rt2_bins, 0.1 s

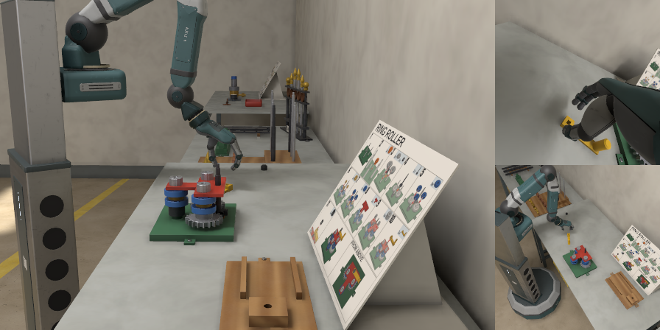R 374 -231 78, 15 11 -98, 59 -81 0, 44, tips 15 17 124, 24 76 126, 7 76 126. Base. Camera -386 -1550 437, 52 82 -23, 84 -54 1

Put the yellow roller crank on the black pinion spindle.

0 128 128 128 128 128 128 136 128 128 128 128 128 128 128 128 128 130 128 125
